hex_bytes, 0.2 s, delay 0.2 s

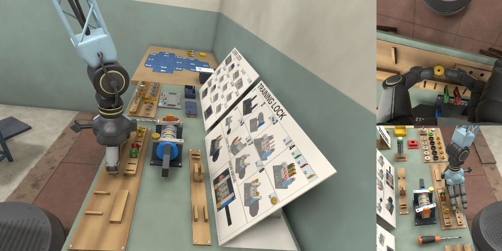R -166 473 478, 0 100 0, -20 0 98, 21, tips 0 -23 158, 30 124 157, 0 21 161, -30 124 157. Camera 487, 7 54 84, 99 -12 0

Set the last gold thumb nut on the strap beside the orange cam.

800800800800800800FA98007E97FB80080080080080D7EA800800800
